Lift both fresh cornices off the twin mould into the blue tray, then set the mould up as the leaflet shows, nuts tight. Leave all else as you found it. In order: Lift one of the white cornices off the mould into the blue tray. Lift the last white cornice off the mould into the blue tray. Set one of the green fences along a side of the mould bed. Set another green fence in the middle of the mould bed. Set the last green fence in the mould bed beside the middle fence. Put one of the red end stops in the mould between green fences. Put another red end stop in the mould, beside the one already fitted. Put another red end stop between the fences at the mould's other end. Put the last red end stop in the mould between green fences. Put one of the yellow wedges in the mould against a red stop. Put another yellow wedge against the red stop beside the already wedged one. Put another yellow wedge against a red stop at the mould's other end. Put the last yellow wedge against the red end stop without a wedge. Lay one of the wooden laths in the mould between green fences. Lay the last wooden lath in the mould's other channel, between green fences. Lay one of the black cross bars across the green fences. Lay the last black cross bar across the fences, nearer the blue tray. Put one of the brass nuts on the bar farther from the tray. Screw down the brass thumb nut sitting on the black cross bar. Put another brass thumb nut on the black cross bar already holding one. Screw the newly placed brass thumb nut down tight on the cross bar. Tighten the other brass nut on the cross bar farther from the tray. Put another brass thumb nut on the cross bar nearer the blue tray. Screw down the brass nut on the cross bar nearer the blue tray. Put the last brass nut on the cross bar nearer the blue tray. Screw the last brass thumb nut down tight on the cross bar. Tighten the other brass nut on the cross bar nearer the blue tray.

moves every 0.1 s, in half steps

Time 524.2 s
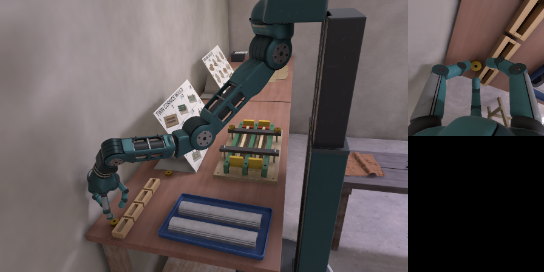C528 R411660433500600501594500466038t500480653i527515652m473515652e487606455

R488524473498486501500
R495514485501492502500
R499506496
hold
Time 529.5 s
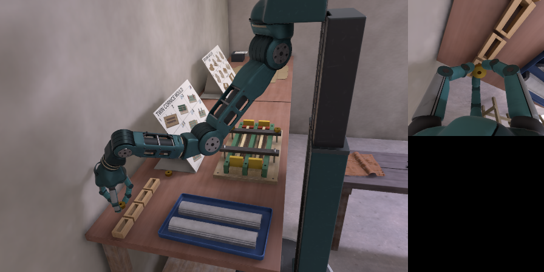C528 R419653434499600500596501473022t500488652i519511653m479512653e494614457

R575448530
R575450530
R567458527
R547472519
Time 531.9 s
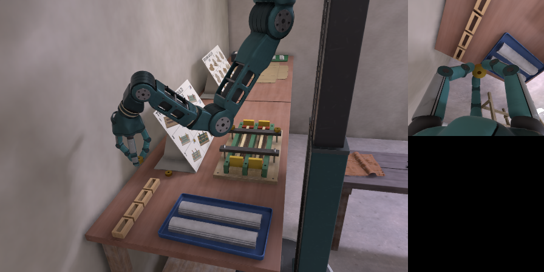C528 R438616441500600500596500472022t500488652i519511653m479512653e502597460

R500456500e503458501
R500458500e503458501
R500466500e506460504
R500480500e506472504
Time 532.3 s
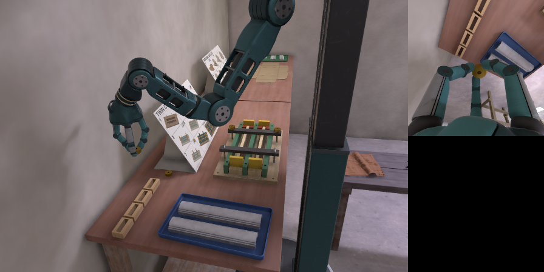C528 R438607441500600500596500472022t500488652i519511653m479512653e502588460

hold
hold
hold
hold
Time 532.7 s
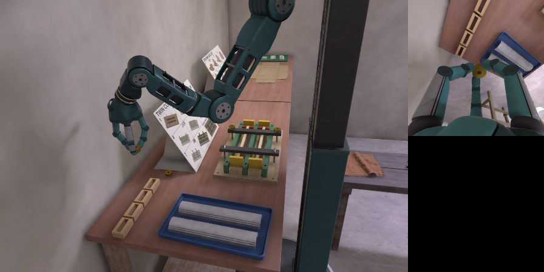C528 R438607441500600500596500472022t500488652i519511653m479512653e503587460

hold
B499500499
R503498501 B496500494
B490500485
B483500475
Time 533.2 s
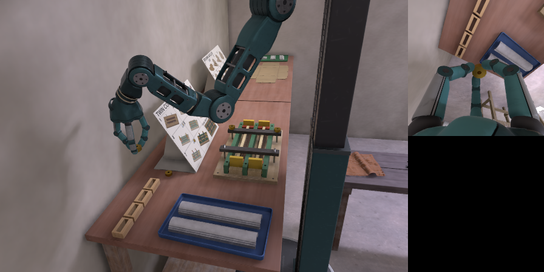C528 R438607443501600500596499471022t500488652i519511653m479512653e504587461

R504496500 B476501466
R504496500 B471501458
B465502450
R503498501 B461502444
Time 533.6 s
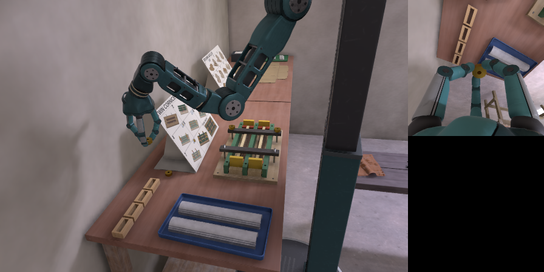C528 R445606452501600500592500462022t500488652i519511653m479512653e513587465

B456503437
B452503431
B448504426
B445504422
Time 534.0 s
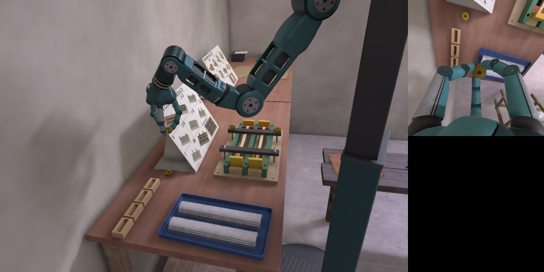C528 R462607472501600500582499443022t500488652i519511653m479512653e530587469

R502498499 B443504418
B441505416
B440505414
B440505415
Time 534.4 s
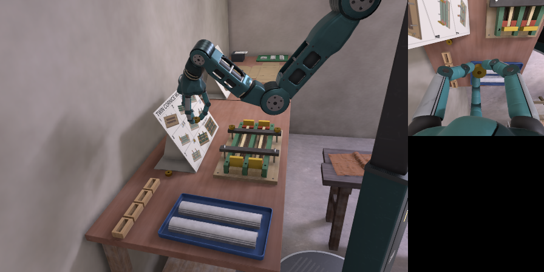C528 R487606488500600500566500424022t500488652i519511653m479512653e551587469

B441505416
B442505417
B443505420
B446504424
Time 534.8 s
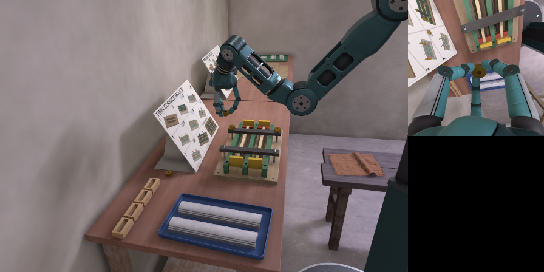C528 R514606498500600500545500411022t500488652i519511653m479512653e572587463

B449504428
B453504433
B457503439
B462503447
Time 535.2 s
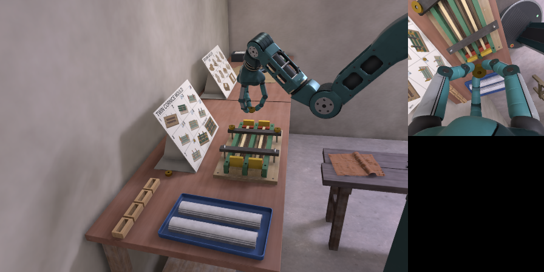C528 R538606500500600500527500404022t500488652i519511653m479512653e588587455

B467502454
R498500502 B472502461
B478502471
B485501479
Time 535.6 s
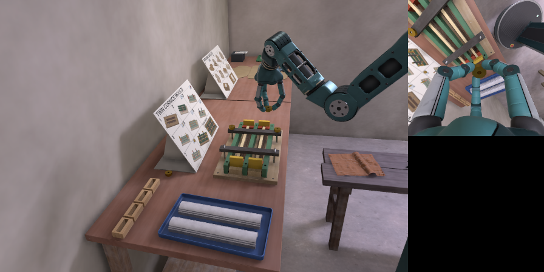C528 R552606499500600500515500401022t500488652i519511653m479512653e596587449

R498502502 B491501488
R496502502
hold
hold
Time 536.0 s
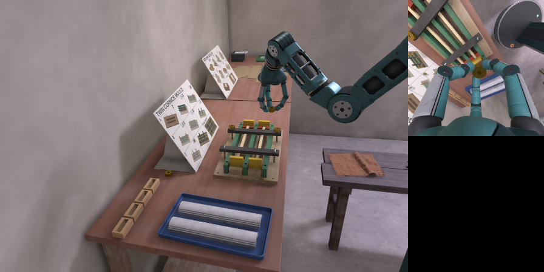C528 R553606498500600500513500401022t500488652i519511653m479512653e597587447

hold
hold
hold
hold
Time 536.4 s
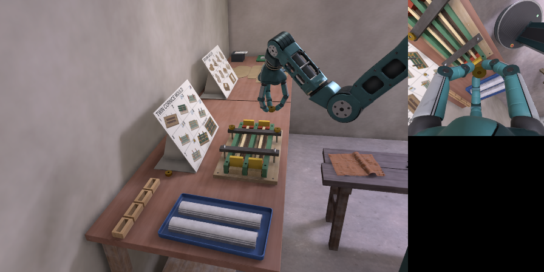C528 R554606499500600500513500401022t500488652i519511653m479512653e597587447

hold
hold
R502506500500498500500 B500500500
R502516500500494500500
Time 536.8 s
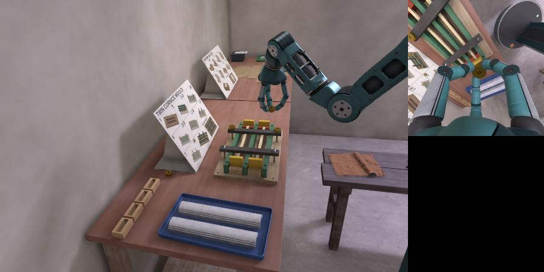C528 R554607499500600500513500401022t500488652i519511653m479512653e598587447

R506538502500486500500
R510558505500478500500
R514574507500474500500
R512582507500470502500
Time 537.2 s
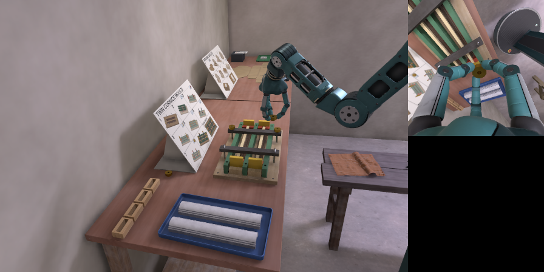C528 R555616500501600500524499403022t500488652i519511653m479512653e603591444

R512586507500470502500
R514586507500470500500
R512578505500474500500
R508566504502480502500
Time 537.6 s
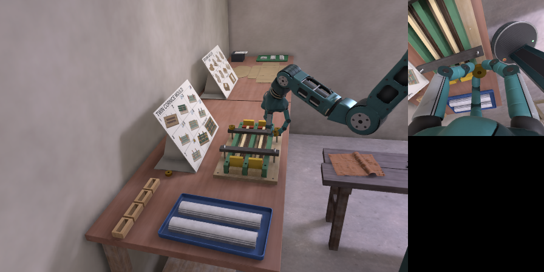C528 R558635501501600499546499411022t500488652i519511653m479512653e610595441

R504542502502488502500
R502522502500494500500
R502508500500498500500
hold
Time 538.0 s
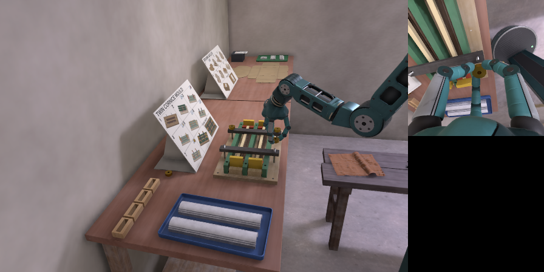C528 R558641502500600499551499414022t500488652i519511653m479512653e612596440

hold
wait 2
R500500500
R498502502502500498500
R498504504504500496500
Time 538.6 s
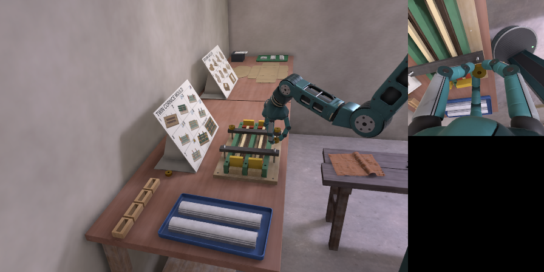C528 R559642502500600500551500414022t500488652i519511653m479512653e612596440

R498506504504500494500
R500512502
R500518500
R500524500
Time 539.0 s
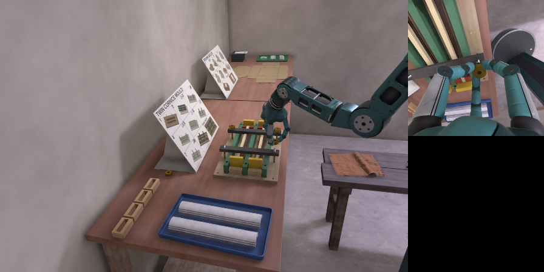C528 R558644502503600502551500414022t500488652i519511653m479512653e612596439

R500524500
R500522500
R500516500
R500512500
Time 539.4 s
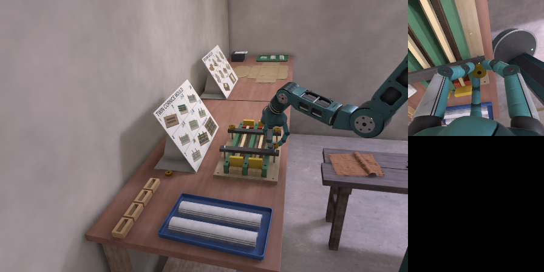C528 R558648502503600502551500414022t500488652i519511653m479512653e612596439

R500508500
hold
R500502500
hold
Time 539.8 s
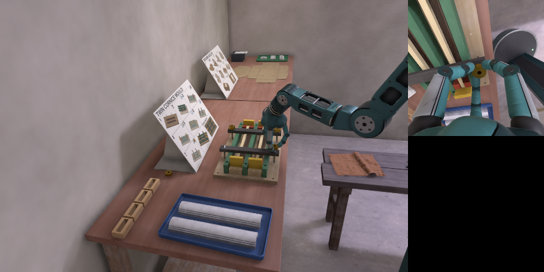C528 R558650502503600502551500414022t500488652i519511653m479512653e612596439

hold
hold
R500504500
R500508500
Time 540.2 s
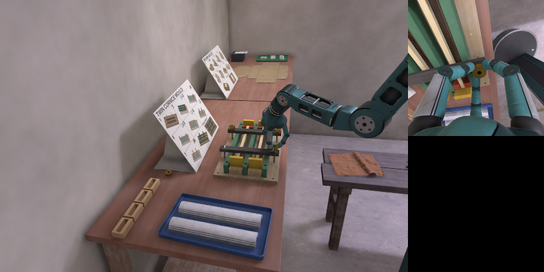C528 R558650502503600502551500414022t500488652i519511653m479512653e612596439

R500508500
R500504500
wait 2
R500500498t500500501i500500499m501499500
Rt500501500i499500500m501500500
Rt500499500i501500500m499500500
R502502496t500498499i501500500m499501500
